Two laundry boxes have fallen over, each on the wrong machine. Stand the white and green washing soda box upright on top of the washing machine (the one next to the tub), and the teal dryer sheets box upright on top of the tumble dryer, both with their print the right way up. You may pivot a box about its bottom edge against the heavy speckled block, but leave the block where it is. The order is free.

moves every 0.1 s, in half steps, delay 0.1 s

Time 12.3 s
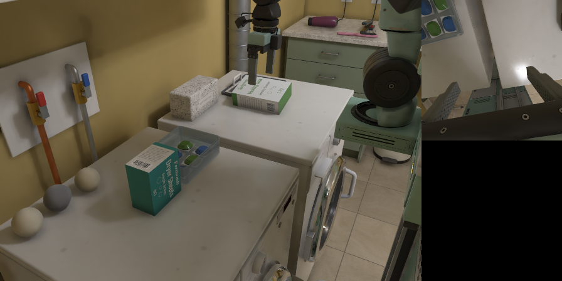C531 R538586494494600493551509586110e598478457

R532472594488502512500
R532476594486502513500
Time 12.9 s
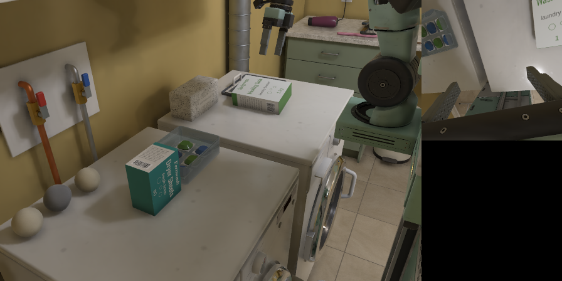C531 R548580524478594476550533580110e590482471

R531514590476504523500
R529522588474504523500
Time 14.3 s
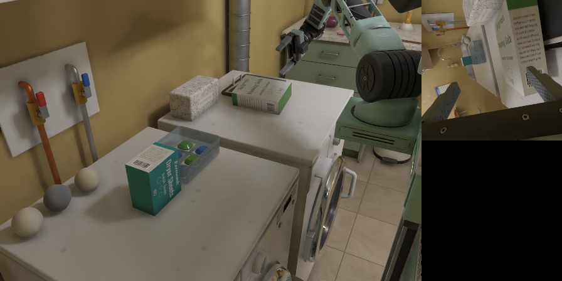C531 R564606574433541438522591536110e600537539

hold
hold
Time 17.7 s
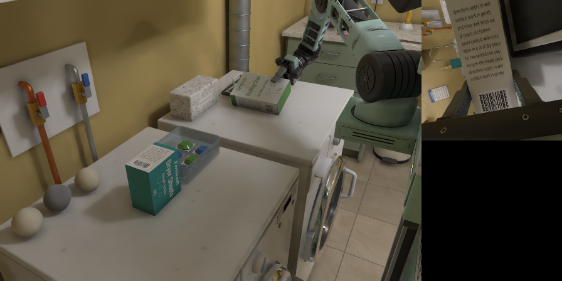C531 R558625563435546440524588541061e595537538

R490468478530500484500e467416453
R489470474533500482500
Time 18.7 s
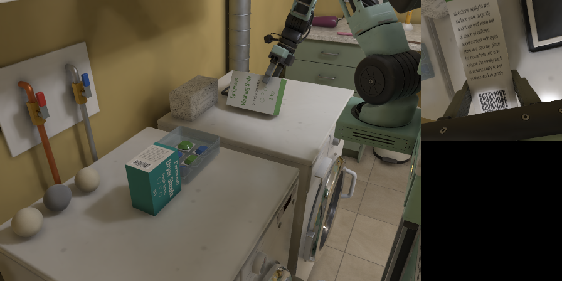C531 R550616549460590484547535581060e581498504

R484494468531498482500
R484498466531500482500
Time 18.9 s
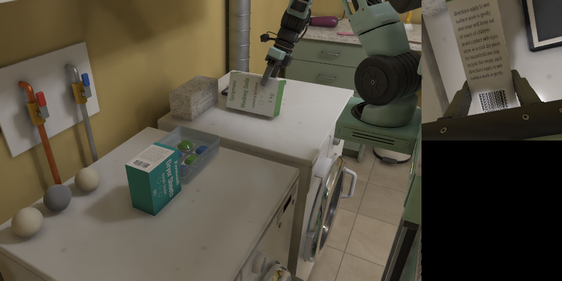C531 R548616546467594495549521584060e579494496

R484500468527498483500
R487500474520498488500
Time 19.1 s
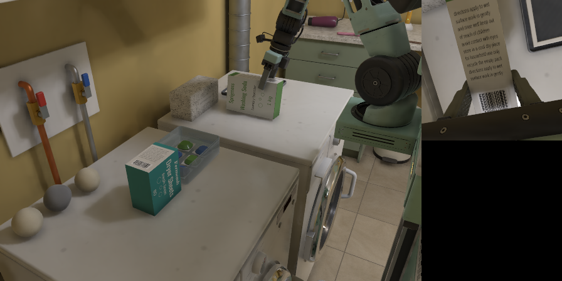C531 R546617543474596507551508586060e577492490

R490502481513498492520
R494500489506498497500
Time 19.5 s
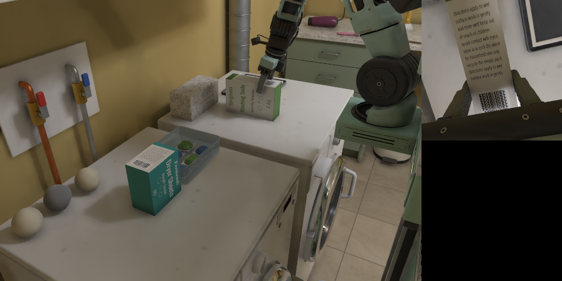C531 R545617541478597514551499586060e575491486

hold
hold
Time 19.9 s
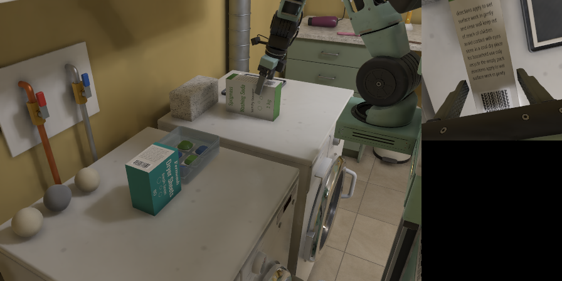C531 R545617541478597513550500587080e575491487

R478518512494500489500
R466526516491500485500
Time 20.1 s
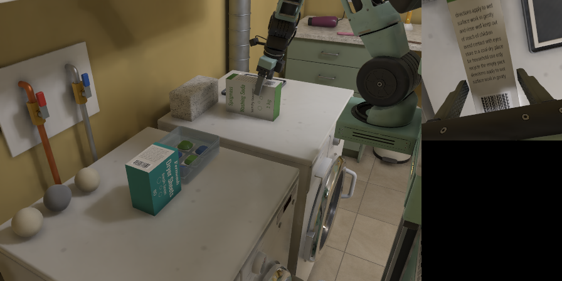C531 R543619541480597511550500587080e573492487

R463532519491500483500
R461534520490500481500
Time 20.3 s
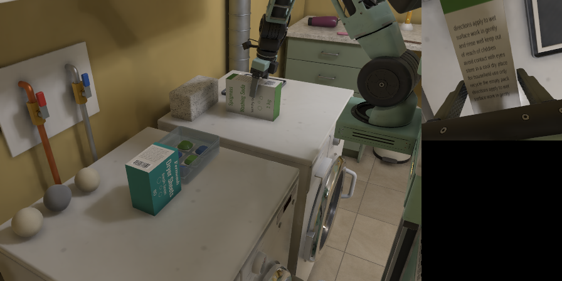C531 R539623544487599507550500587080e562498489

R463532519490500481500e422558507
R469526518491500483500
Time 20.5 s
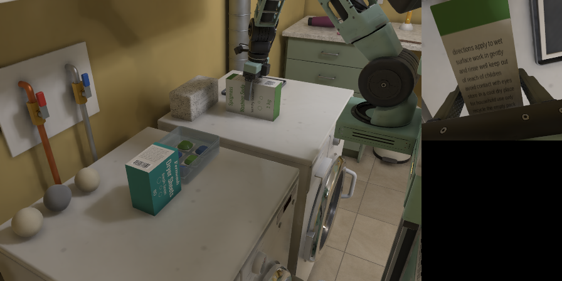C531 R535627547494600503550500587080e554504490

R476518513494500489500
R487510507497500494500
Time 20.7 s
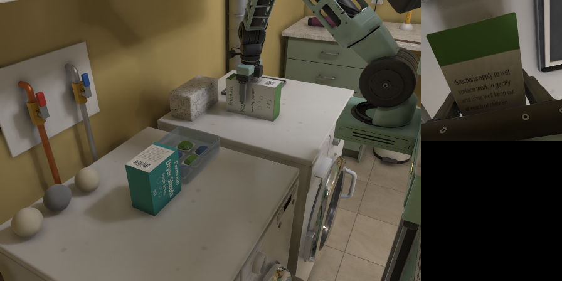C531 R532629548499600501550500587080e551507490

R496502501
hold
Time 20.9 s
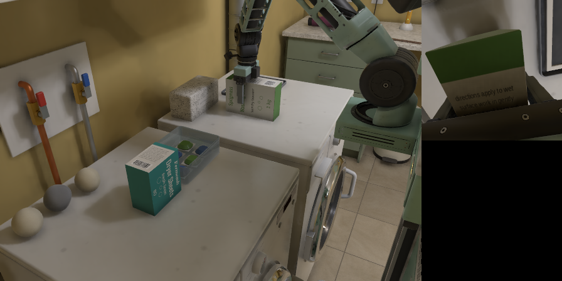C531 R531630549500600500550500587080e548510491

R502496498502500500474
hold
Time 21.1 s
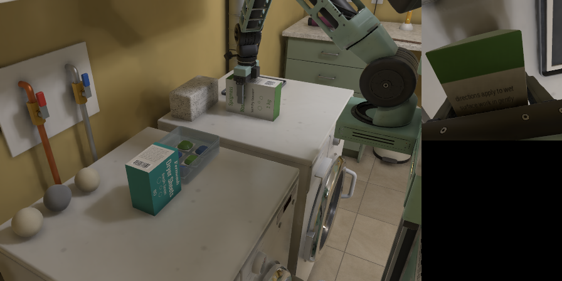C531 R531630549500600500550500587080e548510491

hold
hold
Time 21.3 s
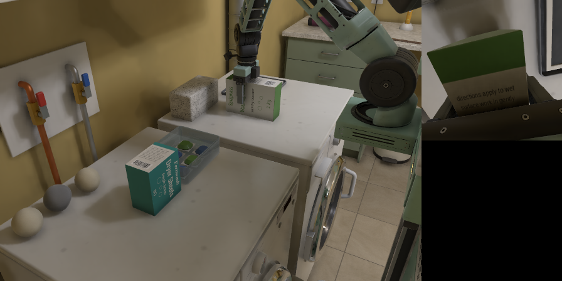C531 R531629549500600500550500587080e548510491

hold
hold
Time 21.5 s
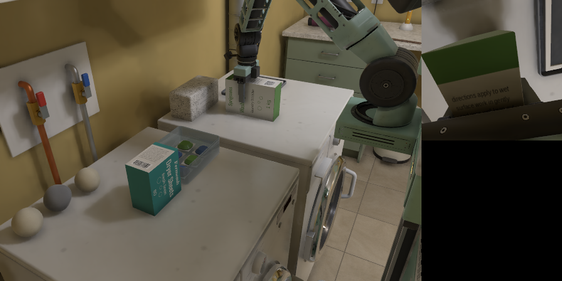C531 R531629549500600500550500587059e548510491

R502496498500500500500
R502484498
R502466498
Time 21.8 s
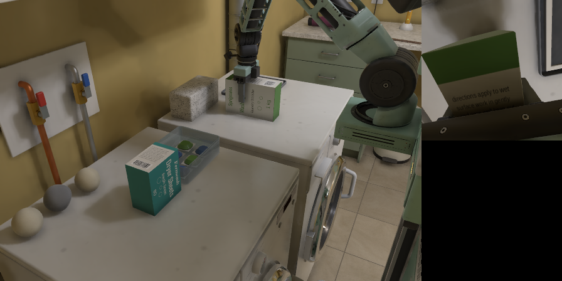C531 R531629549500600500550500587060e548510491

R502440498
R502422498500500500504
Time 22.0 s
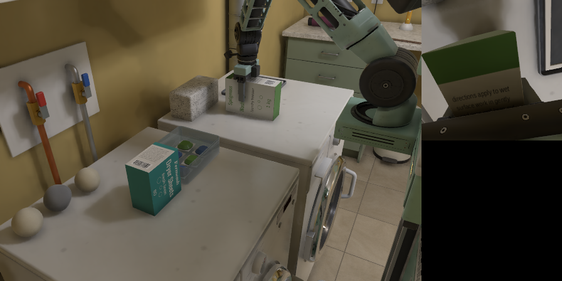C531 R531626549500600501550499586062e550507488

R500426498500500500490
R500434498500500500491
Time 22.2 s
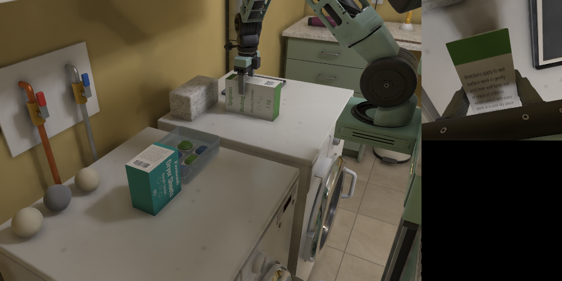C531 R531617549499600500550500587063e553503485

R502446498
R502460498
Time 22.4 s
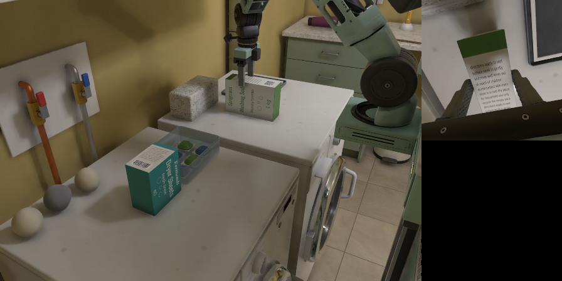C531 R531611549499600500550500587064e555500483

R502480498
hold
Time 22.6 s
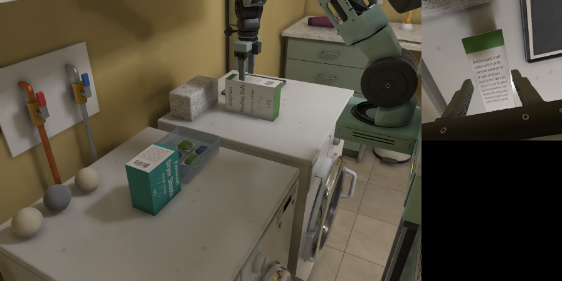C531 R531607548500600500550500587063e556499483

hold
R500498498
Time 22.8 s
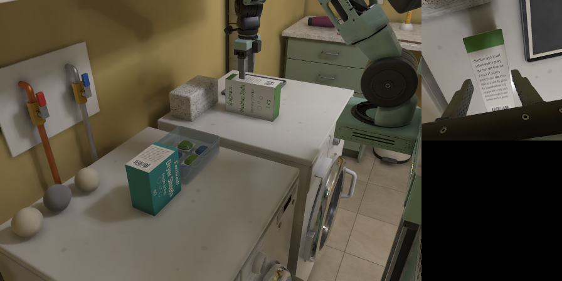C531 R531607549500600500550500587056e556499483

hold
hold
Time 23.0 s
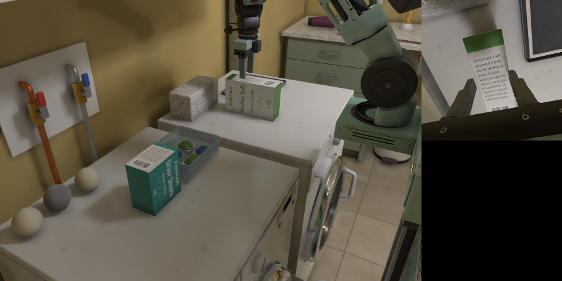C531 R531607549500600500550500587054e556499483

hold
R502498498500500500524
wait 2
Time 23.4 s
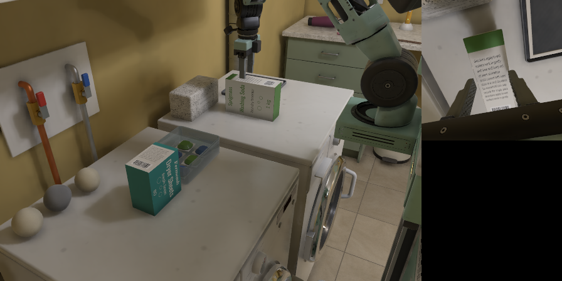C531 R531607548500600500550500587062e556499483

hold
hold
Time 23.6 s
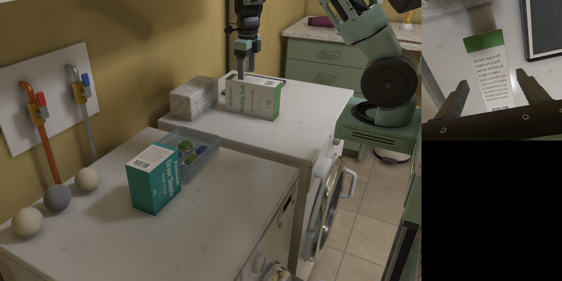C531 R531607548500600500550500587078e556499483

R500510498
R502528500
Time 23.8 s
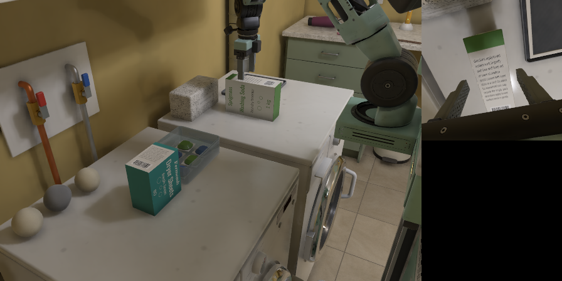C531 R531608549500600500550500587078e556500483

R502546502
R502560502
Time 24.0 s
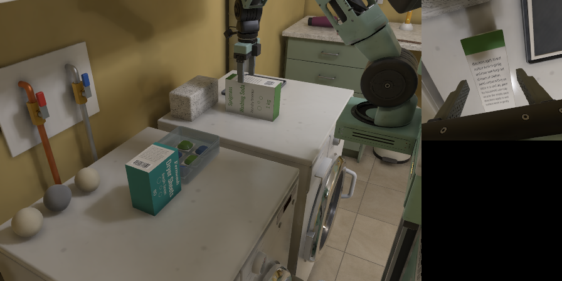C531 R531613549500600500550500587078e554502485

R502564502
R502562500
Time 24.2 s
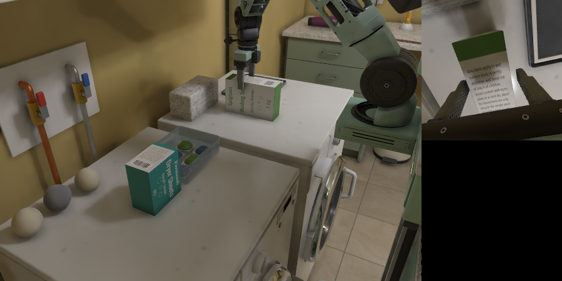C531 R531618549500600500550500587078e553503487

R502552502
R500542500
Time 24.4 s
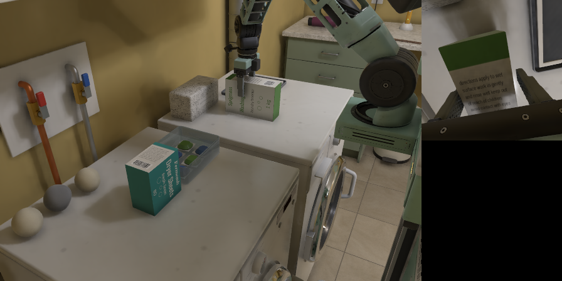C531 R531626549500600500550500587078e550508491

R502524498
hold
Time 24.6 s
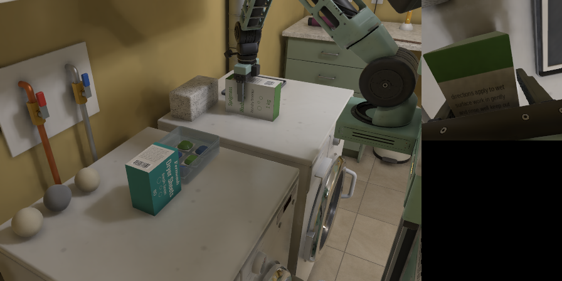C531 R531629550500600500550500587078e550509492

R502498498
R500498500500500500474
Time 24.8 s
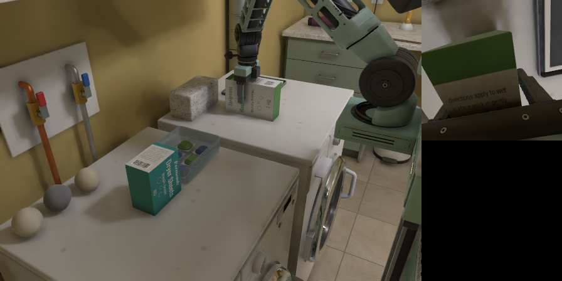C531 R531630549500600500550500587078e549510492

hold
hold
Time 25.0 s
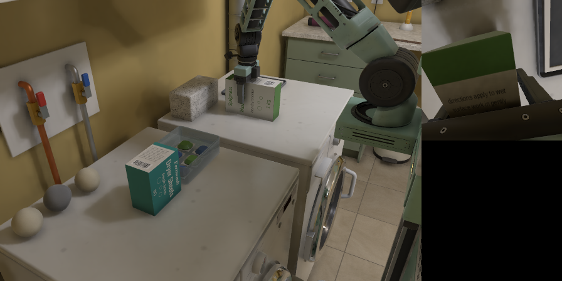C531 R531630550500600500550500587078e549510492

hold
hold
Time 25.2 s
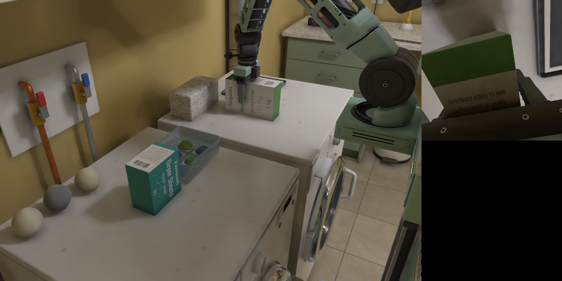C531 R531630550500600500550500587060e549510492

hold
R502496498
R502488498
R502472498
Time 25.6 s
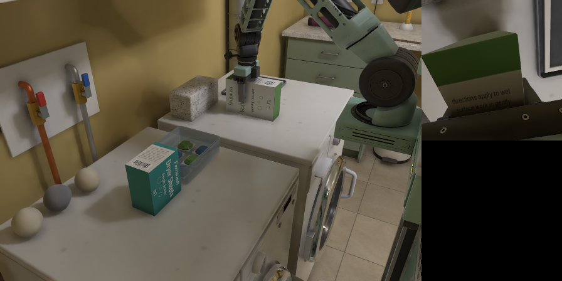C531 R531630549500600500550500587060e549510492

R502450498
R502430498
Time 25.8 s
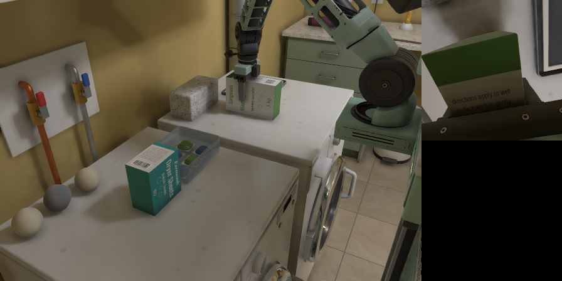C531 R531626550499600500550500586060e551507491

R500416498e514470467
R500414500
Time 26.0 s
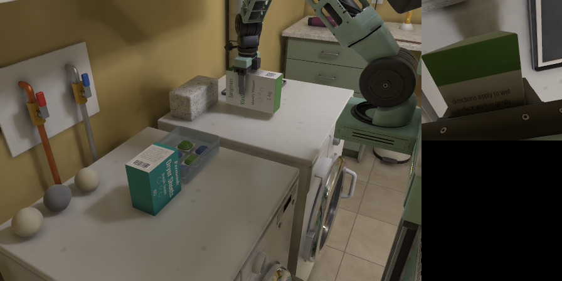C531 R531618550499600500550500586060e553504487

R500428498
R502448498
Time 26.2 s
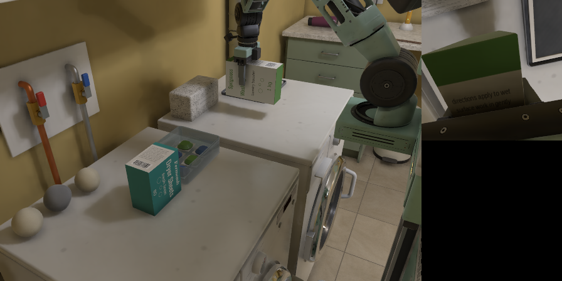C531 R531612550499600500550500587060e554502486

R502466498
hold
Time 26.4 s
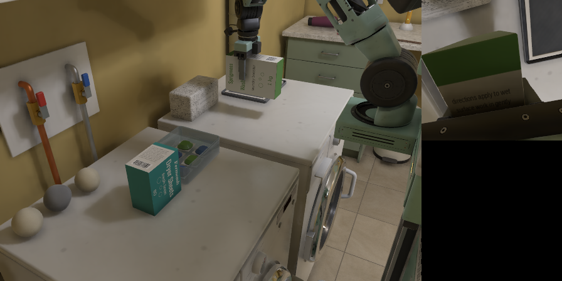C531 R531607550499600500550500587060e556500483

hold
hold
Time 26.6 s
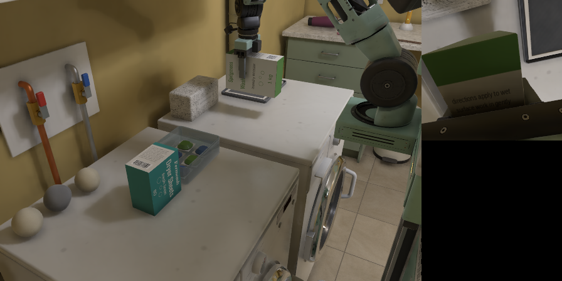C531 R531607550499600500550500587060e556500483

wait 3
R504492497499500496500
hold
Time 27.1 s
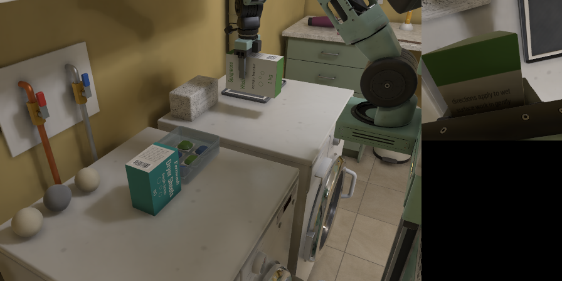C531 R531607550499600500550500587060e556500483

hold
R500492490497496505500
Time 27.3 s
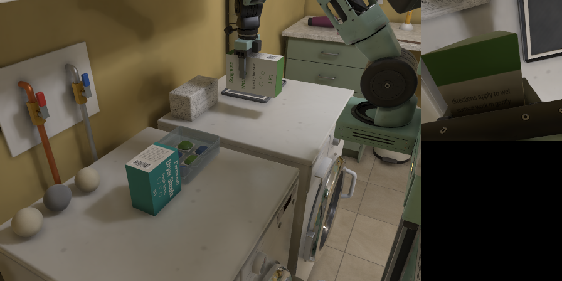C531 R531607550500600500550500587060e556500483

R501492482492490510500
R503490473489482516500
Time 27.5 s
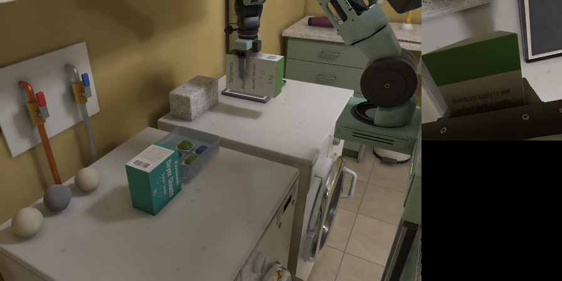C531 R531607549497600499548502588060e558499484

R502490467486478521500
R503490463484476523500
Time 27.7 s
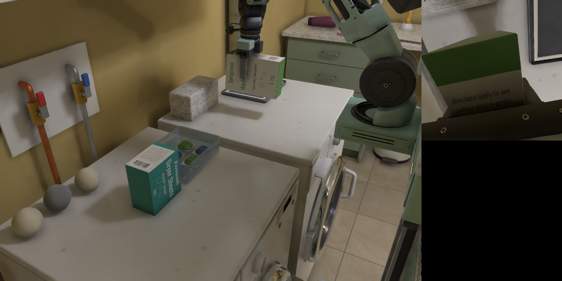C531 R531607546491599494541509591060e563497486

R503490463484474523500
R503488463484474523500
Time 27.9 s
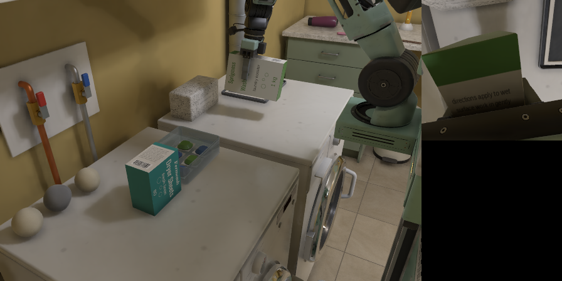C531 R531607542482598487531518593060e567495488

R503488461484474523500
R502490457484474523500
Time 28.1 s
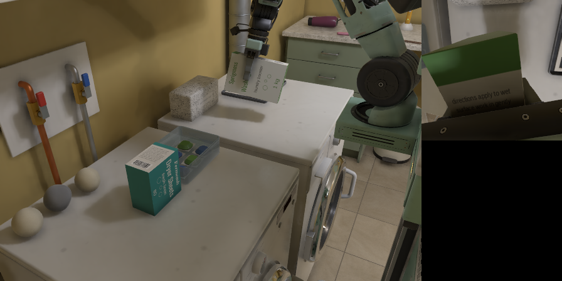C531 R531607538475595480520525595060e570495490

R501490453484476525500
R498488447484476525500
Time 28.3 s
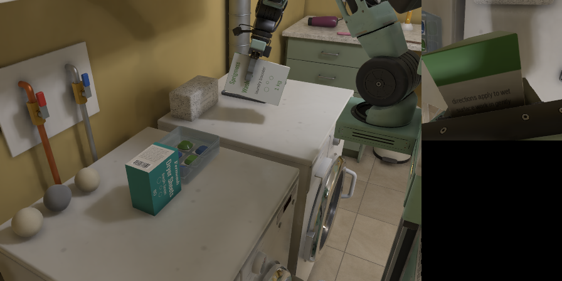C531 R531607534468591472508532595060e573495492

R497488440484474523500
R495488432484474523500
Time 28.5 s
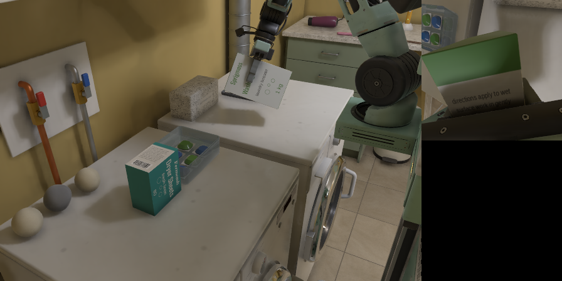C531 R531606528462585464496537593060e575494494

R492490426484474523500
R491490418484474523500
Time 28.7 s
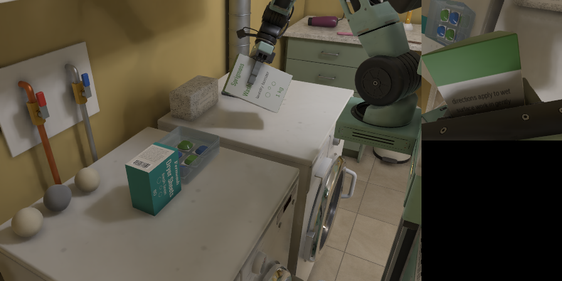C531 R530606521458580456484541590060e577495495

R489490410484474523500
R486488403484474523500
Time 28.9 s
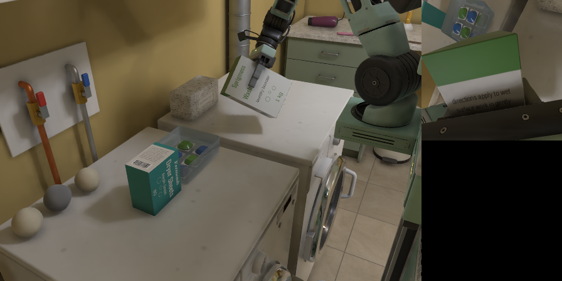C531 R528605512456573448471544585060e577495496

R483490399484474523500e488506502
R482490392484474523500e484508501
